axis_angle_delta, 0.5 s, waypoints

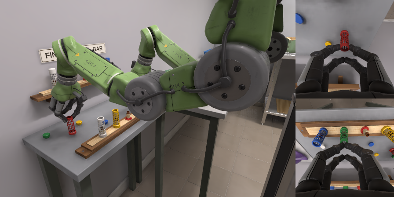R 486 -74 916, 34 0 -94, -1 100 0, 0, tips 19 -6 147, 18 6 146, -18 6 148, -18 -7 148. L 610 194 888, 34 0 -94, -1 100 0, 16, tips 18 16 146, 18 -17 145, -18 -5 142, -18 5 142. Base. Camera 29 509 1191, 51 -77 -38, -83 -55 -1

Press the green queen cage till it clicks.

right position: -0.1 0.0 -2.5; rotation: -0.36 0.93 -0.09 0.1; thumb: 0.0 3.6 -2.8; index: 0.0 -4.8 -4.2; middle: 0.0 -5.1 -5.0; ring: 0.0 5.2 -5.0
left position: -3.0 -4.7 4.6; rotation: 0.81 0.58 -0.10 0.1; gripper: 0.0; thumb: 0.0 -3.9 -2.6; index: 0.0 5.1 -3.9; middle: 0.0 3.8 -3.2; ring: 0.0 -3.7 -3.1
base: 0.0 0.0 0.0
